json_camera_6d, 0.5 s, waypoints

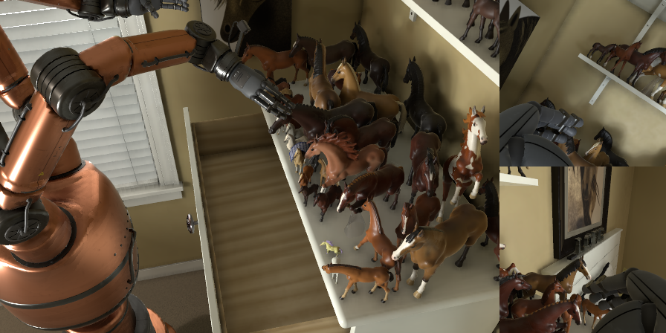R 69 -148 964, 78 37 51, 27 53 -80, 81, tips 13 -10 103, 18 89 104, 3 90 105, -11 90 102. L -201 -402 1138, 76 49 -43, -65 54 -53, 81, tips 13 10 103, 18 -89 104, 3 -89 105, -11 -90 102. Camera 2100, -5 -74 -67
{"right": {"position": [0.069, -0.148, 0.964], "rotation": [0.565, -0.763, -0.314, 0.270, 0.531, -0.804], "gripper": 0.081, "thumb": [0.013, -0.010, 0.103], "index": [0.018, 0.089, 0.104], "middle": [0.003, 0.090, 0.105], "ring": [-0.011, 0.090, 0.102]}, "left": {"position": [-0.201, -0.402, 1.138], "rotation": [0.027, -0.686, -0.727, -0.652, 0.539, -0.533], "gripper": 0.081, "thumb": [0.013, 0.010, 0.103], "index": [0.018, -0.089, 0.104], "middle": [0.003, -0.089, 0.105], "ring": [-0.011, -0.090, 0.102]}}

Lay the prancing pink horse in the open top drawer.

{"right": {"position": [0.065, -0.147, 0.974], "rotation": [0.586, -0.756, -0.292, 0.274, 0.524, -0.806], "gripper": 0.081, "thumb": [0.013, -0.010, 0.103], "index": [0.018, 0.089, 0.104], "middle": [0.003, 0.090, 0.105], "ring": [-0.011, 0.090, 0.102]}, "left": {"position": [-0.201, -0.401, 1.137], "rotation": [0.026, -0.686, -0.727, -0.652, 0.539, -0.533], "gripper": 0.081, "thumb": [0.013, 0.010, 0.103], "index": [0.018, -0.089, 0.104], "middle": [0.003, -0.089, 0.105], "ring": [-0.011, -0.090, 0.102]}}
